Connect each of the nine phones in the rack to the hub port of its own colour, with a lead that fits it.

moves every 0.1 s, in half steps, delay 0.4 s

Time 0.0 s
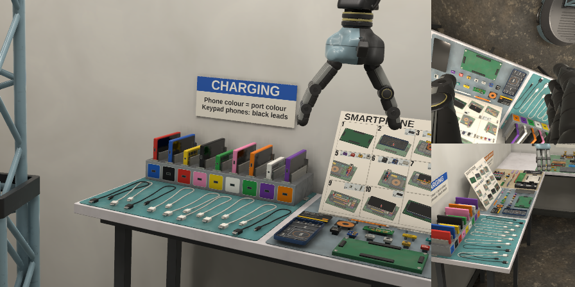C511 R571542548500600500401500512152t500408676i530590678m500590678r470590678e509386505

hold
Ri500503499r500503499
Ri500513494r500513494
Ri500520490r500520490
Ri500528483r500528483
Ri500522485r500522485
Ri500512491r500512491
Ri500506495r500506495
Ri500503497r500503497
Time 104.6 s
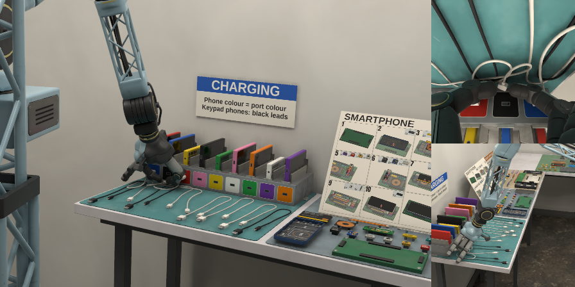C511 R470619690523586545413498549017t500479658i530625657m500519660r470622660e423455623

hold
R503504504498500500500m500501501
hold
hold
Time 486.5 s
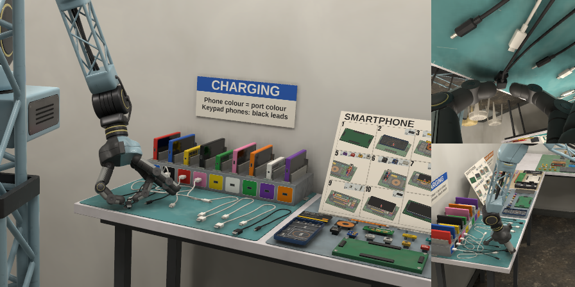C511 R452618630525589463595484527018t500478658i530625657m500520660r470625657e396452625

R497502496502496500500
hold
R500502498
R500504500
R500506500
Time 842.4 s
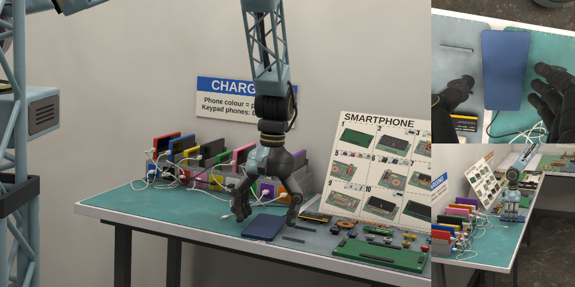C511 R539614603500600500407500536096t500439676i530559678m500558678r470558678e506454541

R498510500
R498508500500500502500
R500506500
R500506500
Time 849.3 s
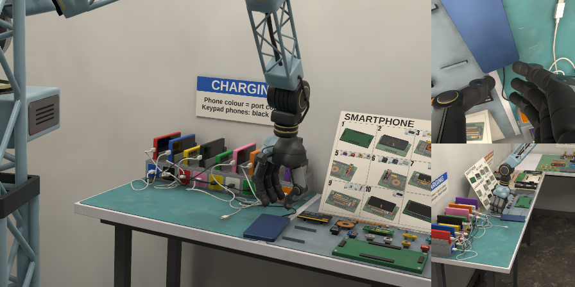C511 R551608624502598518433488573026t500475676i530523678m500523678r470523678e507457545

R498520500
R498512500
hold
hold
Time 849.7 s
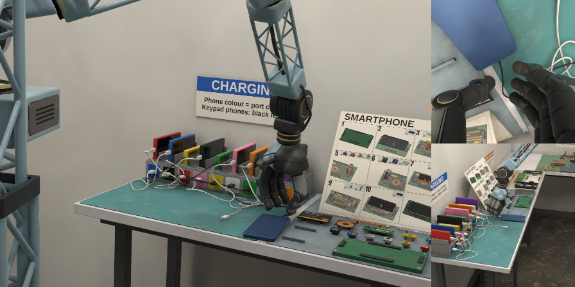C511 R553614627503598521439486578026t500475676i530523678m500523678r470523678e508462548

R497500496t500499500
R496500491
R495500487
R495500485
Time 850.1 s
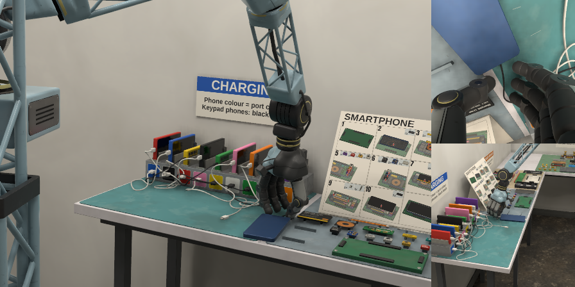C511 R553616627504598521439486578025t500475676i530523678m500523678r470523678e509463548

R493500485
R492500483t500499500
R494500483
R494500483
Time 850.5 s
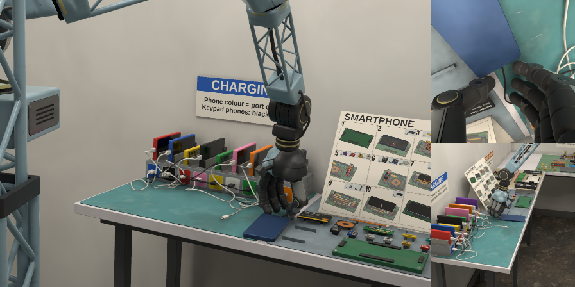C511 R552616625504598521439486578025t500475676i530523678m500523678r470523678e508462547

R494500483
R492500483
R492500483
R495500485
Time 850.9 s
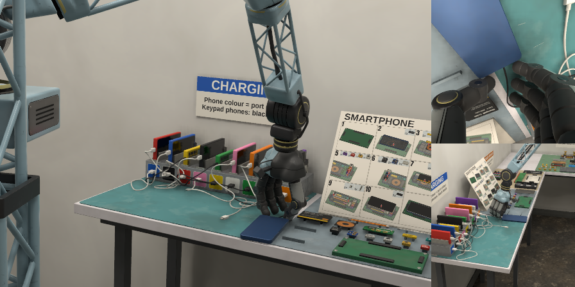C511 R550616622504598521438486578025t500475676i530523678m500523678r470523678e508460546

R495500485
R492502483
R492502483t500498501
R495500485
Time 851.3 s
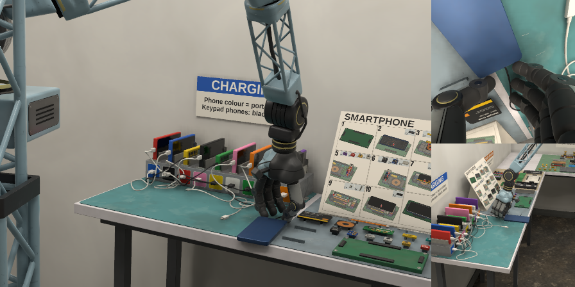C511 R549616618504598521439486578025t500475676i530523678m500523678r470523678e508458543

R495500487
R496502489t500497501
hold
hold
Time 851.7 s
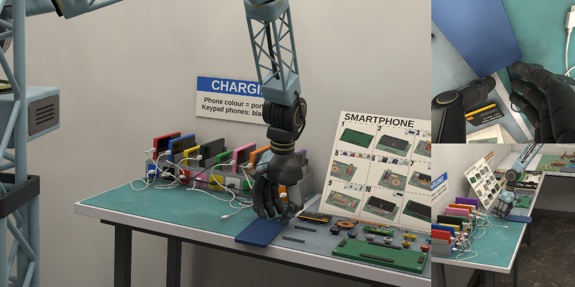C511 R548616615504598521439486578025t500475675i530523678m500523678r470523678e508457542

hold
Rt500496501
Re493494514
Re487490527
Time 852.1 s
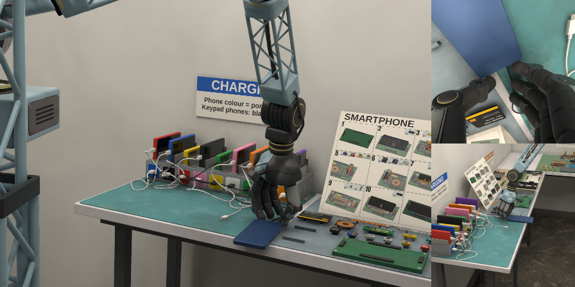C511 R547616613504598521439486578025t500476676i530523678m500523678r470523678e508456541

Re486490532
R500502500t500495502e486490532
Re484490532
Re484490530
Re486494530
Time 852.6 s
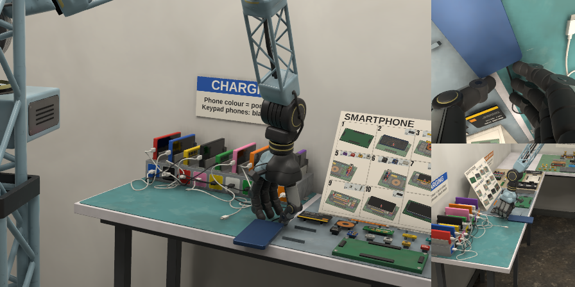C511 R547616613504598521439486578025t500475675i530523678m500523678r470523678e505454545

Rt500495501e485494528
Re487496527
Re487496527
R500504500e486496530
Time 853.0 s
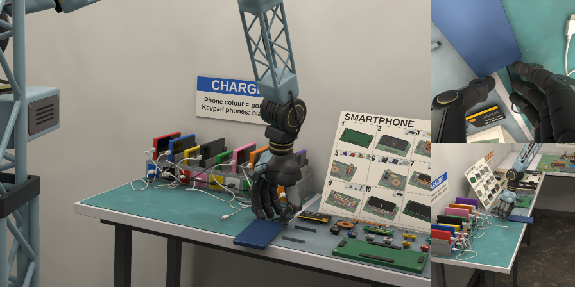C511 R547616613504598521439486578025t500475676i530523678m500523678r470523678e502452552

Re486498530
Re486500530
Rt500495502e486500530
Re484500530
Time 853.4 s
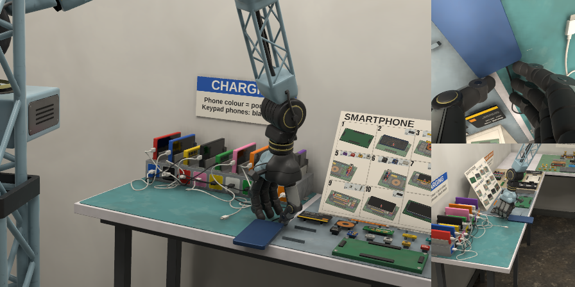C511 R547616613504598521439486578025t500475676i530523678m500523678r470523678e499451557

Re484500530
Re484502530
Re484502532
Re482502532
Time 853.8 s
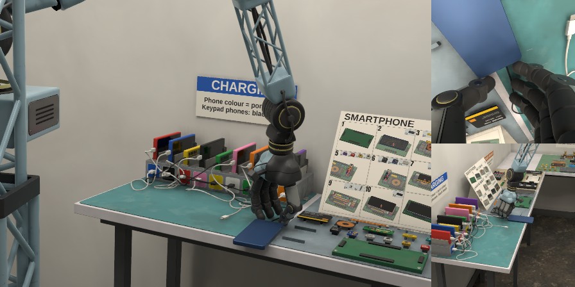C511 R547616613504598521439486578025t500475676i530523678m500523678r470523678e496450564

Rt500494502e481504535
Re481506535
R498504500e479506537
R500500500t500492501i500502500m500502500r500502500e479504535
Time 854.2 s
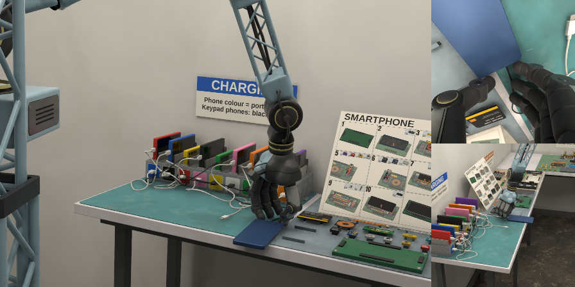C511 R547616613504598521439486578025t500475676i530523678m500523678r470523678e492450570

R500486502t500488501i500505500m500505500r500506500e480494521
R500466500t500484501i500508500m500508500r500509500e481478506
R496440493502502500500t500488500i500510500m500510500r500511500e474456493
R492430481502512502500t500492499i500511500m500511500r500511500
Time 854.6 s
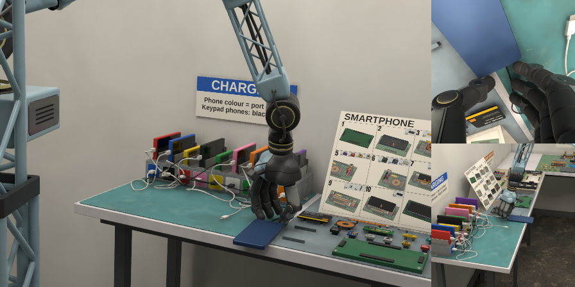C511 R547616613504598521439486578027t500474676i530524678m500524678r470523678e487450578

R486440470508536507500t500494499i500512500m500512500r500511500
R482456465512556510500t500493499i500512500m500512500r500512500
R483468461515566511500t500490500i500512500m500512500r500512500
R482474461517568513500t500489500i500512500m500512500r500512500e501462449
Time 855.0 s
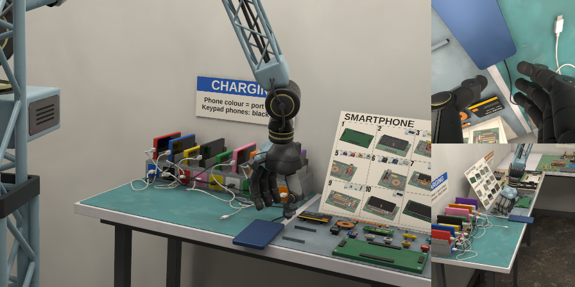C511 R546605611505598522442485580052t500459677i530534678m500534678r470535679e482442576

R481480459517566515500t500488500i500512500m500512500r500512500e508466441
R481484457518566517500t500489500i500510500m500510500r500510500e513472434
R483486457520566518500e517476427
R481490457521566520500r500503499
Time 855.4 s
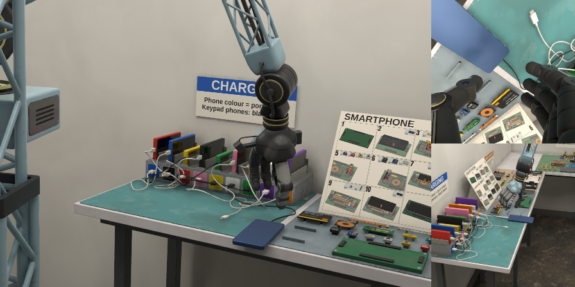C511 R542597603509595529485472595075t500450676i530548678m500548679r470548679e481431566

R481492457521564520500
R481496457523564522500
R481498457523564524500
R481500457523562524500
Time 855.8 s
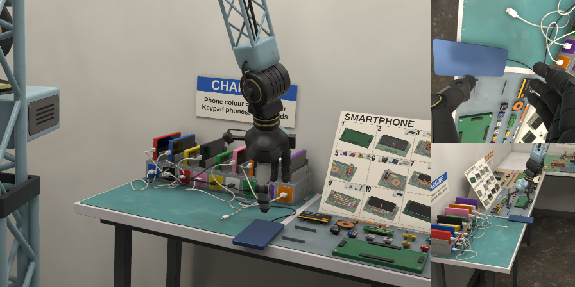C511 R538594594514592537536461584094t500440676i530558678m500558679r470558679e484426551

R479502457526562525500
R480506455526560527500
R482510453527560529500e521510446
R480514455527558529500e526516439
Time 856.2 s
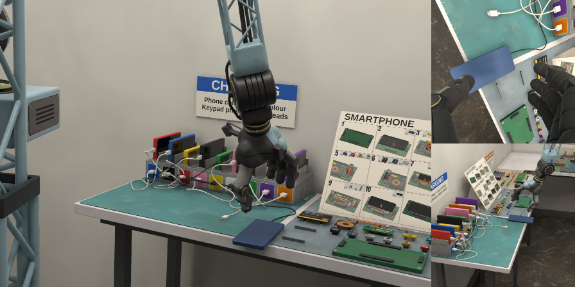C511 R534593585519588544577459549095t500439676i530558678m500558679r470558678e486424539

R479518457527556531500e531522436
R481522459527554531500e533530436
R487526466526548527500e534536440
R486530474521538522500e534540450
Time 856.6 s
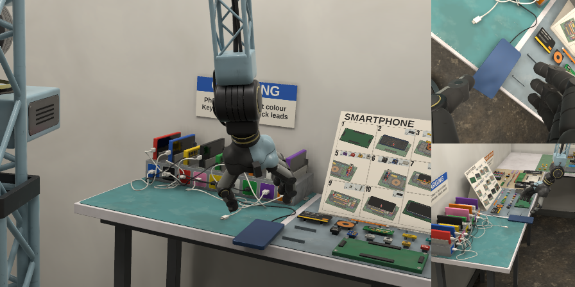C511 R530595577523583551595470507095t500439676i530558678m500558679r470558678e489425532

R492532483513522514500
R494530491506510507500
R497518496
hold
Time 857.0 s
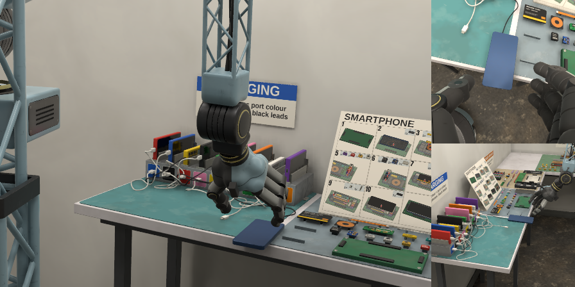C511 R526600568527577557593495463095t500439676i530558678m500558679r470558678e497433516

hold
hold
Rt500499500i500502500m500501500r500502500
Rt500493502i500515500m500507501r500510500
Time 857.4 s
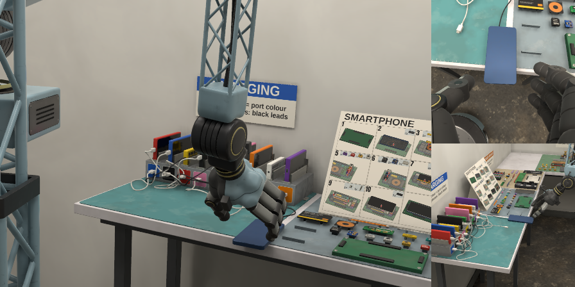C511 R525604567527577558591499459095t500439676i530558678m500558679r470558678e501437515

Rt500486503i500535496m500518502r500538496
Rt500477501i500548489m500527500r500551489
Rt500475498i500542485m500525498r500547483
Ri500528486r500529484
Ri500515490r500517488
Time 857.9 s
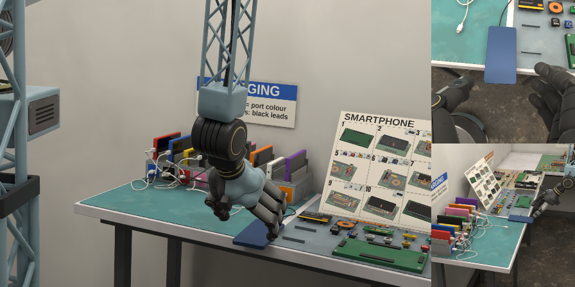C511 R525604567527577558591498459103t500436677i530567679m500562679r470564678e501437515

Rt500495499i500509493
Ri500507494
Rt500502500i500505496m500498500
R500504502t500507500m500494500
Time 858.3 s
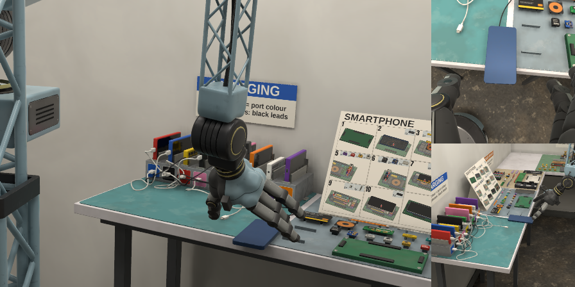C511 R525604567527577558591498459152t500411677i530615664m500590678r470618662e500437515

R501510504t500510500m500491500
R501514506t500510499m500490499
R502516508t500509499m500490499
R502516508t500508500m500490500
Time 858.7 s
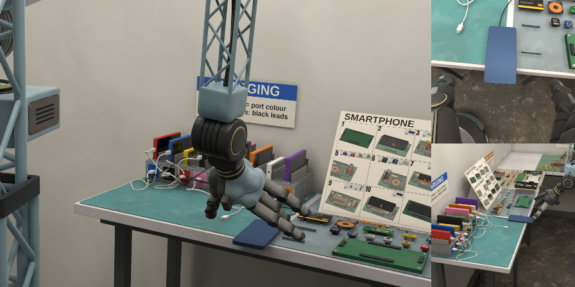C511 R525604567527577558591498459152t500408676i530623658m500590678r470625657e500437515

R501516506t500507500m500490500
R501516506t500506500m500489500
R501516506t500506499m500489500
R502516508t500507499m500489500e509516504
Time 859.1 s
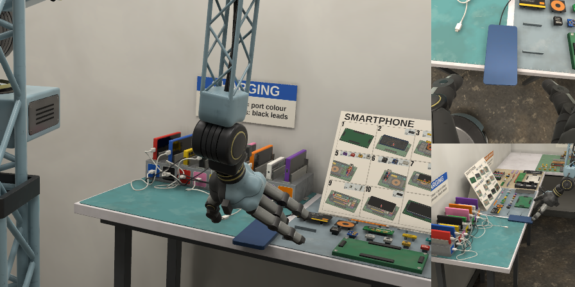C511 R526608569527577558591498459131t500422676i530624657m500576678r470625657e503441517

R502516508t500508499m500494500e509518504
R501516506t500508500m500495500e509518506
R502516508t500508500m500497500e508516509
R502516508t500500501e508516509
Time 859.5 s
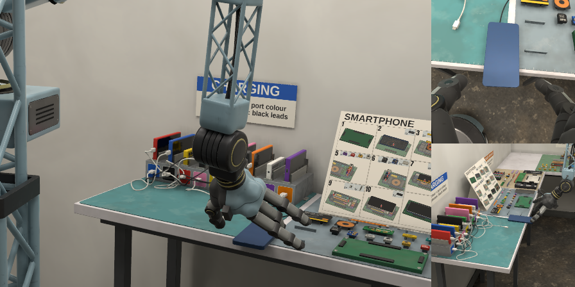C511 R526611570527577558591499459111t500429676i530624657m500563678r470625657e505444519

R501516506t500501500i500497503m500492500r500498501e508516509
R501516506i500501500m500499500r500500499e508516509
R501516506t500504500r500501499e508516509
R503514505500502498500t500502500i500501499m500502500e508514507
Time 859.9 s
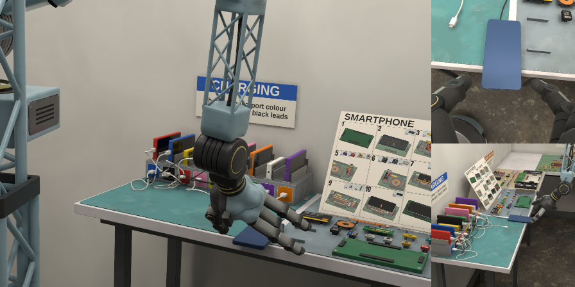C511 R527615572527577558591498459096t500437676i530624657m500557678r470625657e507448520

R503512505t500504500i500499501m500496500r500499501e506512509
R499510504t500502500i500501499m500501500r500499501e504510507
R499506504t500503500i500502498e503506505
Rt500503500r500501499e501502504
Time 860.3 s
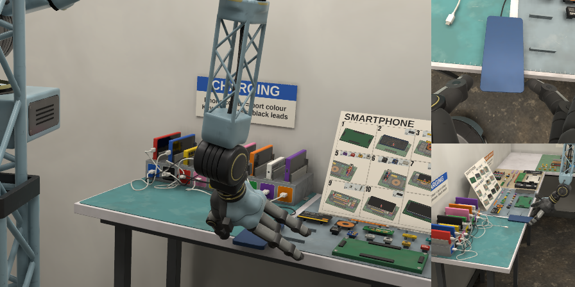C511 R527618573527577558591498459093t500438676i530624658m500554678r470625657e508451522

R500500500
Ri500503497
hold
Rt500501500i500502498m500497500
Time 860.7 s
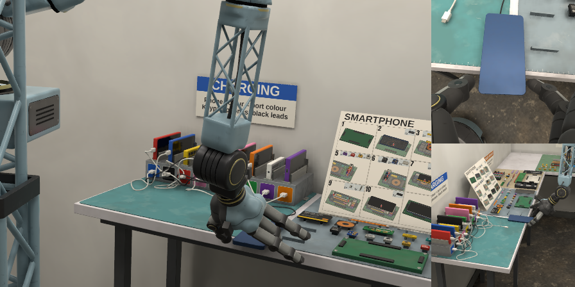C511 R527620574528577558591498459091t500440676i530623659m500554678r470624657e509453523

R500502500t500505500m500495500
Rm500495500
Ri500503497m500495500
Rt500504500m500495500
Rt500505500m500495498
Rm500495496
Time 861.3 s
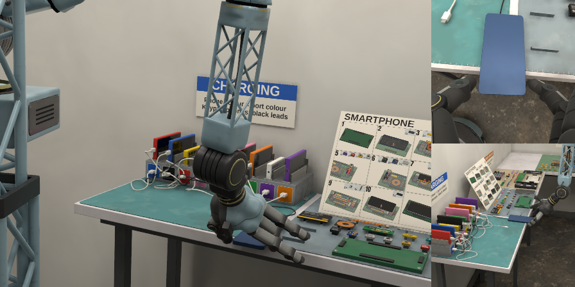C511 R527621574528577558591498458085t500444676i530622660m500552678r470625657e509453523

Rt500501500m500498500
Rt500503500i500502498m500494501r500498502
Rt500506499i500498502m500490501r500493506
Ri500494505r500493506
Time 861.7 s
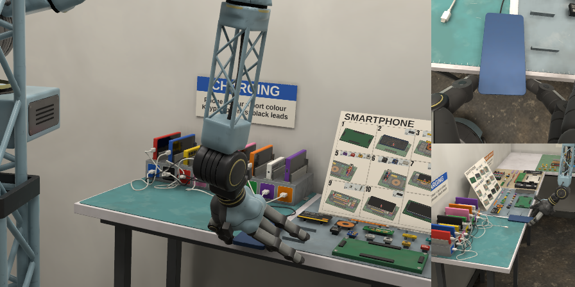C511 R528621574528577558591498458076t500448676i530621660m500547677r470625657e509453523

Rt500507499i500492506m500490498r500492506
Ri500492506r500492506
Rt500506500i500494504r500492506
R500496500i500494504r500492505
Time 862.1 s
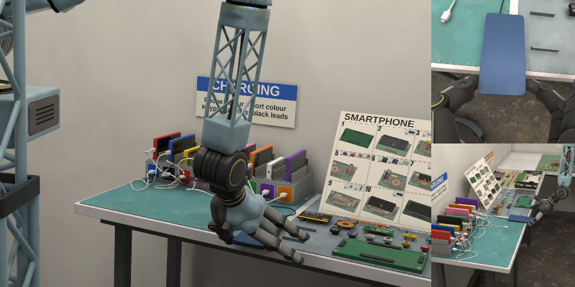C511 R528620574528577558591498458074t500448676i530620662m500546677r470623659e509453523

R500492500i500495503r500492505
R500488500i500494503m500491499r500492505
R500486500i500495503r500492505
R500486500i500495503r500492505
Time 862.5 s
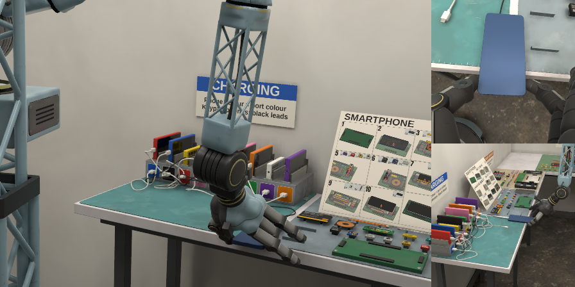C511 R528620574528577558591498458073t500449676i530610669m500545677r470612667e509453523

R500484500i500494503r500494503
R500482502i500497502
R500482502
R500486502i500498501r500498501
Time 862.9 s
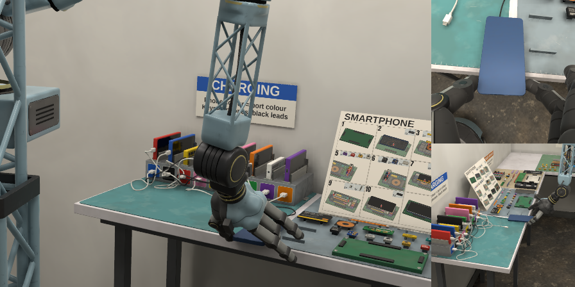C511 R528618574528577558591498458074t500449676i530604672m500545677r470602673e508450523

R500486502i500500499r500497501
R500488502
R500492502i500499500
Ri500496502
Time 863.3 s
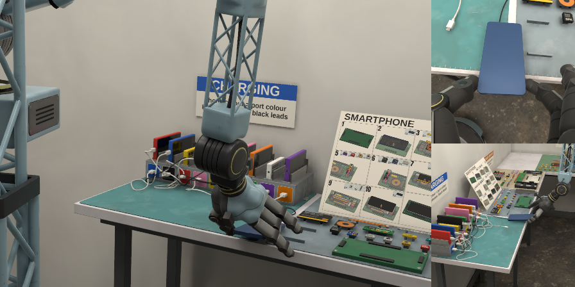C511 R528615574528577558591498458074t500449676i530600674m500545677r470597675e506447523

hold
hold
R500496500t500507499i500498501m500490499
R500494502498500502500
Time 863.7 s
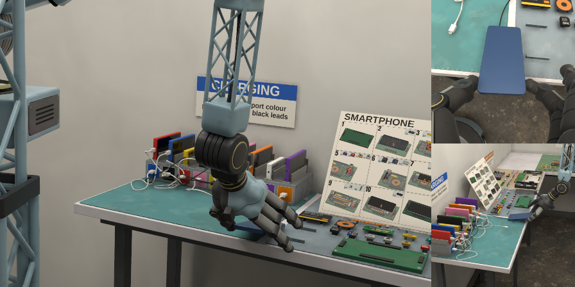C511 R528612575528577558591498458074t500449676i530599674m500545677r470594677e505445523

R500492502496500503500
R501490504494500501500m500489499e490484502
R501488504494500501500e488480502
R501486504495500503500
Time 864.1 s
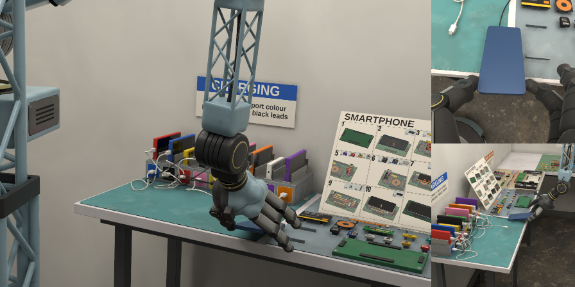C511 R528612575528577558591498458073t500449676i530595676m500546677r470594677e504444523

R501486504495500503500
R503488504495500503500
R503488504494500501500
R501488506492500502500
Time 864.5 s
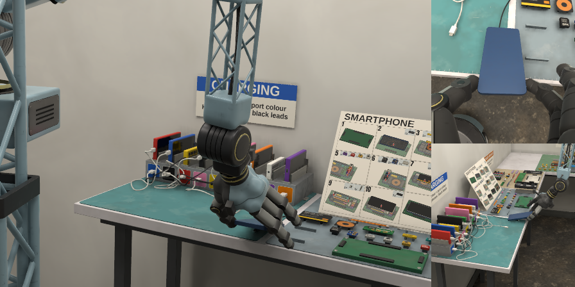C511 R528610575527579555591498458073t500449675i530595676m500546677r470594677e502440524

R501488506493500504500
R501488506495498503500
R502490502
R501494504498500500500
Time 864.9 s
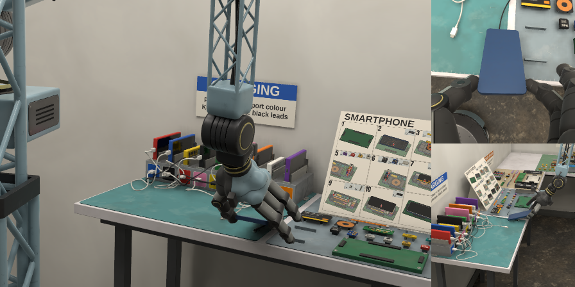C511 R529607576525582551591498458073t500449675i530595677m500546677r470594677e499436526

R501496504
hold
hold
hold
